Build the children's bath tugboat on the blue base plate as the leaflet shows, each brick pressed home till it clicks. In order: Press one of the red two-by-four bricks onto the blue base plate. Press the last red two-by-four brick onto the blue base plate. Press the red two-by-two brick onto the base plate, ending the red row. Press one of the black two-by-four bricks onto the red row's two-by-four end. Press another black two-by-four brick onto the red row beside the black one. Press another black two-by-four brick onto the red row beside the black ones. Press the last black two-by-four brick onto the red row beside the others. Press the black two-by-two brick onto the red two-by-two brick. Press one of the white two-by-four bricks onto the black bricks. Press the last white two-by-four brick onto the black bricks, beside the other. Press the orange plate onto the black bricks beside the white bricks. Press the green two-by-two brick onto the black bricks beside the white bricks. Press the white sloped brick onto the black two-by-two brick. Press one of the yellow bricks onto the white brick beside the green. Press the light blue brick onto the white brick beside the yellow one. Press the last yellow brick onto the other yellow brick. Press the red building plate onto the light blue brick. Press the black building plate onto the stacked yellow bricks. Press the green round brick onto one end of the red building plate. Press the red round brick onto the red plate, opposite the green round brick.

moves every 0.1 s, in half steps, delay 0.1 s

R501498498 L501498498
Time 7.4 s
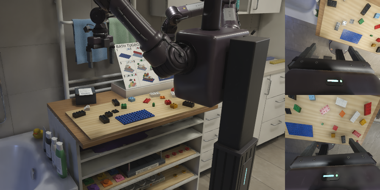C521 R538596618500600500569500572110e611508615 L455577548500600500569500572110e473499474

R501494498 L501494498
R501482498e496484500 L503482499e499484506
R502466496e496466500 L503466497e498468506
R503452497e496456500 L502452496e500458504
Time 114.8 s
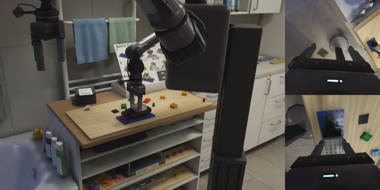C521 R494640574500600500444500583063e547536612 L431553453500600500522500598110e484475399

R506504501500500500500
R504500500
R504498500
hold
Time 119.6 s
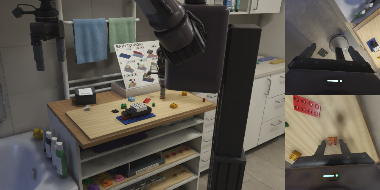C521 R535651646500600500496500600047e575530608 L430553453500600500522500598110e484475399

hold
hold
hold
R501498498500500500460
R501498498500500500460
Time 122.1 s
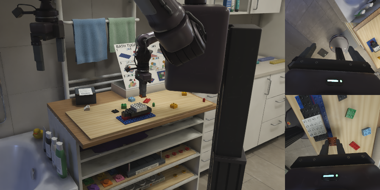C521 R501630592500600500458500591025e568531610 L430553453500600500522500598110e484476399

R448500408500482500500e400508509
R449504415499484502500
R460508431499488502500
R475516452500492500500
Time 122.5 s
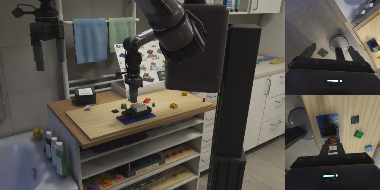C521 R489630573500600500447500585025e548534612 L430553453500600500522500598110e484475399

R489514476
R499506491
hold
hold
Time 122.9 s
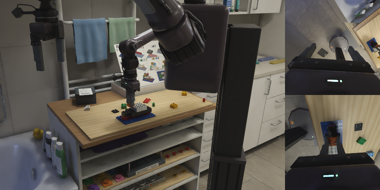C521 R487633569500600500445500583025e540536611 L430553453500600500522500598110e484475399

hold
R500512500
R500526500
R503526499
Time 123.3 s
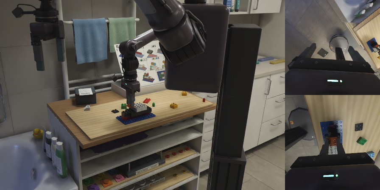C521 R487635569500600500445500583025e540536611 L430553453500600500522500598110e484475399

R506518501
R506512501
R506508501
R503504497
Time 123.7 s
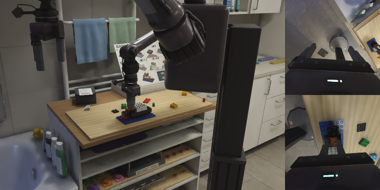C521 R487639569500600500445500583025e539537611 L430553453500600500522500598110e484475399

hold
R500500500
R497500503
R498500499
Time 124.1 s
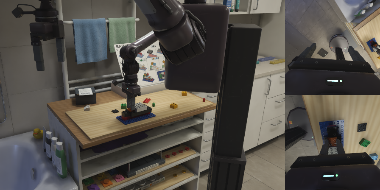C521 R487639569500600500445500583025e539538611 L430553453500600500522500598110e484475399

R501500494
R500500496
R498500499
R498504499
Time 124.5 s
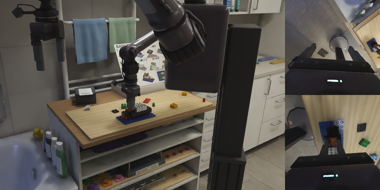C521 R487640569500600500445500583025e539538611 L430553453500600500522500598110e484475399

R501510498
R503516499
R504518500
R504508500
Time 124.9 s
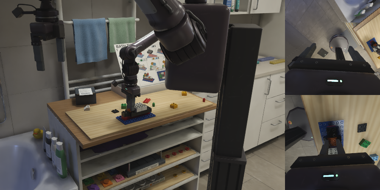C521 R487640569500600500445499583025e539538610 L430553453500600500522500598110e484475399

R504500500
hold
R503498499
hold
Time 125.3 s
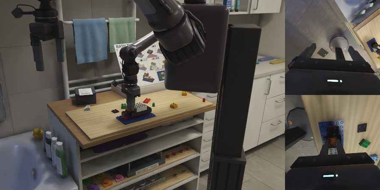C521 R487640569500600500445500583025e539538611 L430553453500600500522500598110e484475399

hold
R503500499500500500521
hold
hold
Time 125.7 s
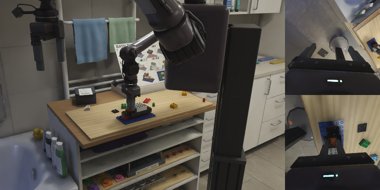C521 R487640569500600500445500583025e539538611 L430553453500600500522500598110e484475399

hold
hold
hold
R503494499
R503482499
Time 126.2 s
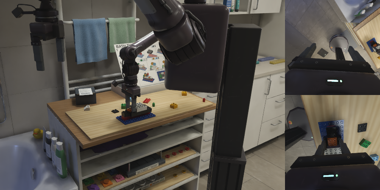C521 R487641569500600500445500583046e539538611 L430553453500600500522500598110e484475399

R499468502
R491460527500508500500
R483458554500518500500
R477470575500528500500
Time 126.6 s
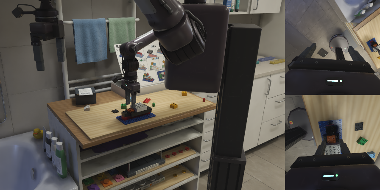C521 R486635572500600500447500585046e542536611 L430553453500600500522500598110e484475399

R472488586500532500500
R472502590500534500500
R474514587500534500500e489496500
R477530575500532500500
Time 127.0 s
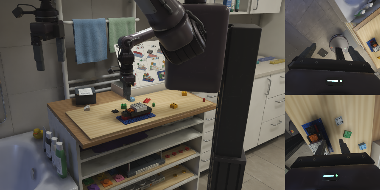C521 R481631588500600500464500593046e545535612 L430553453500600500522500598110e484475399

R478542562502530501500
R489544536502522501500
R498536514502514501500
R501518503
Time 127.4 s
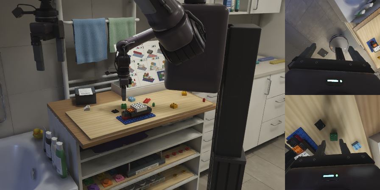C521 R476640604500600500488500599046e541536611 L430553453500600500522500598110e484475399

hold
hold
R503498497
hold
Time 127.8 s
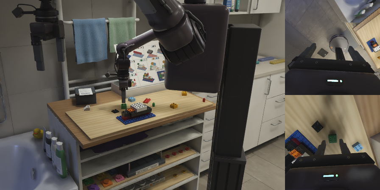C521 R476643605500600500491500600046e540537611 L430553453500600500522500598110e484475399

hold
R501516498
R501532498
R503538497500502500500
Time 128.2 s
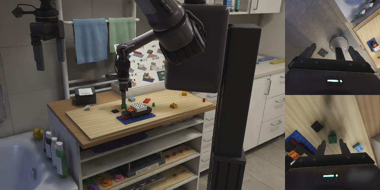C521 R476645605500600500491500600046e540537611 L430553453500600500522500598110e484475399

R503534499
R501520498
hold
hold
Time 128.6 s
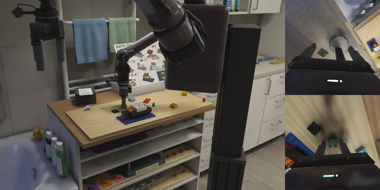C521 R476652605500600500492500600046e537540610 L430553453500600500522500598110e484475399

hold
hold
R501498498500500500460
R501498498500500500460
R503498499500500500460
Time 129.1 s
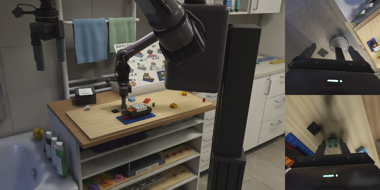C521 R476651605500600500492500600046e537540610 L430553453500600500522500598110e484475399

hold
hold
R502498496500500500469
R501496498
